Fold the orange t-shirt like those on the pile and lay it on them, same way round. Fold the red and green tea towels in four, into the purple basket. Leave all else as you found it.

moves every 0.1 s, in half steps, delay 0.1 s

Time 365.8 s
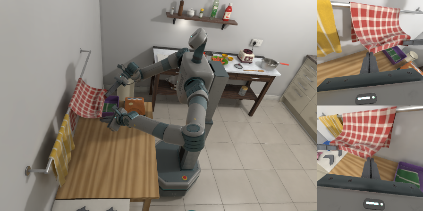C541 R443730529441559445456535583002e489746627 L447729472434560546530465589002e563671397

R557422510506502470500e443402473 L559420508500498471500e516502497
R555420509504502471500e440382496 L557420508500500471500
R553420511504500471500e442370508 L557420508500498471500
R553418511504500472500e450364513 L555416509500498471500
R553418511504500472500e458360513 L557416508500498471500
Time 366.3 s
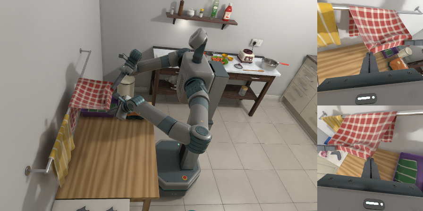C541 R453715530453571447465539585002e479728624 L458715473445571545521460589002e566670397

R555418511504502472500e465362520 L557416508500498471500
R557420510504500472500e474366524 L559418508500498471500
R557420510504500472500e483364526 L559418508501498473500
R559418510503500475500e491366526 L561418510501498475500e493470508
R561416510501500475500e500368529 L561418510501500477500e496460511
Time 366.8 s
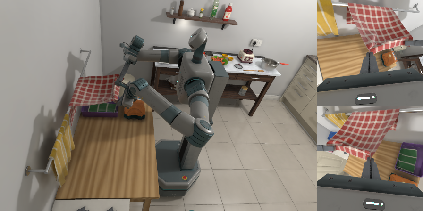C541 R464698532468580450473542586002e472699628 L470697474460581544511457589002e566662399

R564416511501500477500e507370531 L563418509502500479500
R564418511502498479500e511384524 L566418511502500479500
R566422511502498479500e513402514 L568422512500498480500
R568426510500498480500e517410511 L570428512500498480500
R573436509500500480500e516424509 L574438511502500481500
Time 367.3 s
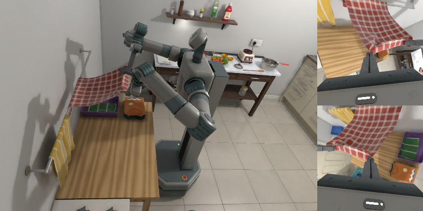C541 R477681534481586452480545587002e473672633 L483680476473585545504454589002e566654401

R578444510500500482500 L578446512505500483500
R578456510499498484500 L580456510505500485500e509506496
R576464511497498486500 L578466510505500485500
R568474510497498486500 L570474510503500487500
R559480510498498488500 L561480510504500489500
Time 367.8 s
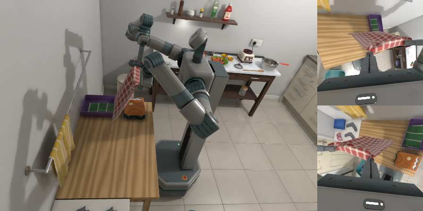C541 R493670535493587451485548587002e475659634 L499669477483587547498452588002e569652401

R549486510498498490500 L549484508502500491500
R540490508 L540490506503500493500
R528494506499500496500 L526494505
L515496503
hold
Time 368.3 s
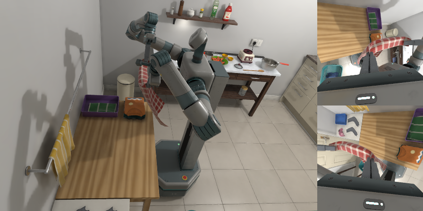C541 R503667536498586450487550586002e476657634 L508666479488586549495450586002e571653400

L503498504
hold
hold
hold
hold
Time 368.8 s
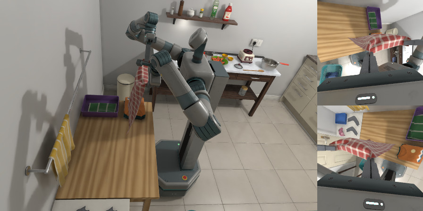C541 R503667536499586450488550586002e476657634 L509666479489586549495450586002e572654400

hold
R503498504 L505498503
hold
hold
hold
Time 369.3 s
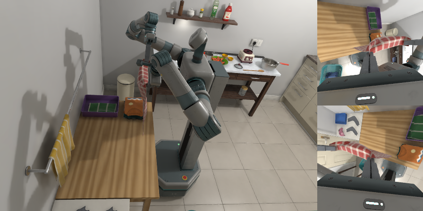C541 R503667536499586450488550586002e476657634 L509666479489586549495450586002e572654400

hold
hold
hold
hold
hold
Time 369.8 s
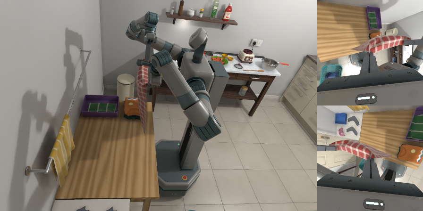C541 R503667536499586450488550586002e476657634 L509666479489586549495450586002e572654400

hold
hold
hold
hold
hold
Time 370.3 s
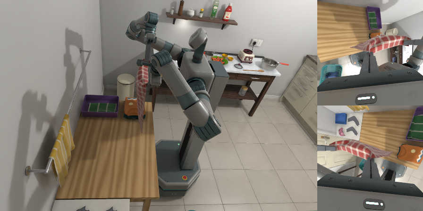C541 R503667536499586450488550586002e476657634 L509666479489586549495450586002e572654400

hold
hold
hold
hold
hold
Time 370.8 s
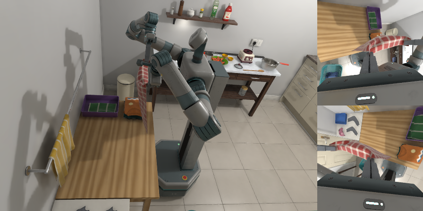C541 R503667536499586450488550586002e476657634 L509666479489586549495450586002e572654400

hold
hold
hold
hold
hold
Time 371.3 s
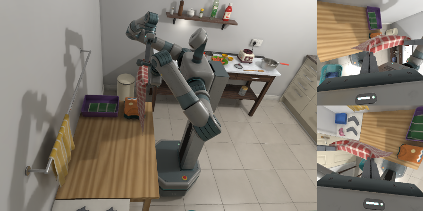C541 R503667536499586450488550586002e476657634 L509666479489586549495450586002e572654400

hold
hold
hold
hold
hold
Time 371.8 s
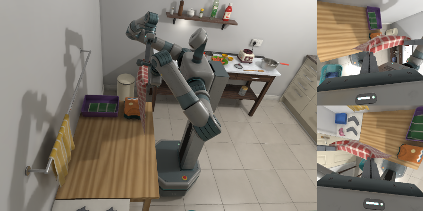C541 R503667536499586450488550586002e476657634 L509666479489586549495450586002e572654400

hold
hold
hold
hold
hold
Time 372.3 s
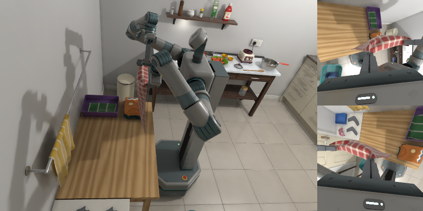C541 R503667536499586450488550586002e476657634 L509666479489586549495450586002e572654400

hold
hold
hold
hold
hold
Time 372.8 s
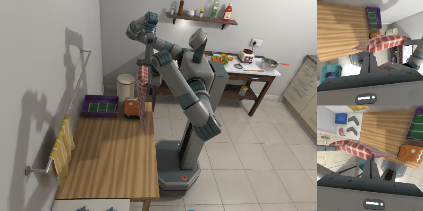C541 R503667536499586450488550586002e476657634 L509666479489586549495450586002e572654400

hold
hold
hold
hold
hold
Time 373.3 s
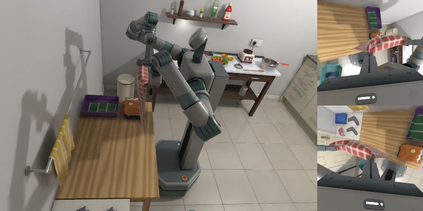C541 R503667536499586450488550586002e476657634 L509666479489586549495450586002e572654400

hold
hold
hold
hold
hold
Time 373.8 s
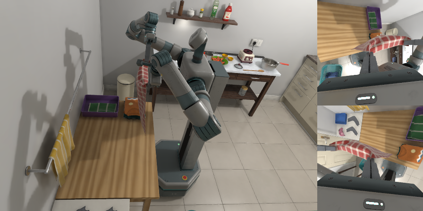C541 R503667536499586450488550586002e476657634 L509666479489586549495450586002e572654400

R503506504 L502506502
R503518504 L502518502502498500500
R501534504498498500500 L500534502
R497546505496498499500 L500546500
R495560505496498499500 L498560500502498502500
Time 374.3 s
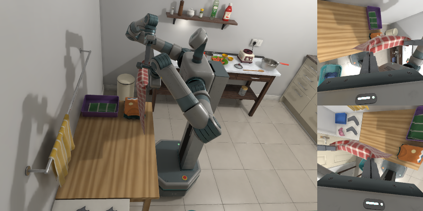C541 R503670536499586449487550585002e476659634 L509670479489586550494449586002e572656399

R491572506496498499500 L496572501504498501500
R491582504496498499500 L494582501
R488586502496498499500 L492586500504500501500
R486588501496500499500 L487588499504500501500
R480588502496500499500 L481588498504500501500
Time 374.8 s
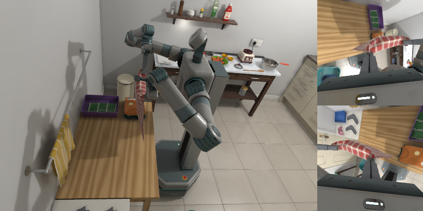C541 R501687536501584446486553583002e473674638 L507687478488584552494447584002e575666396

R476584501496500501500 L477584499504500501500
R469578500495500503500 L469578498
R457570499 L456568497503500504500
R444562497495500505500 L443562493502500508500
R432558496497500507500 L433556494502498510500
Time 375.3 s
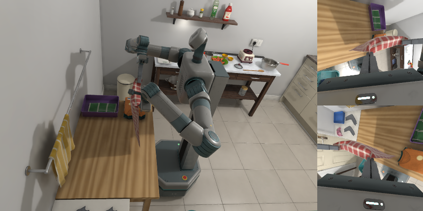C541 R493704536500582443485556581002e473691643 L500704477488582555495444582002e576674395

R425556493496500509500 L427554491500498510500e474492503
R423552494498502509500 L423552492500498510500e465484507
R425552493498502511500 L423550492498498511500
R425550495498502511500 L425550491498498511500
R425550493498500511500 L425550491498500511500
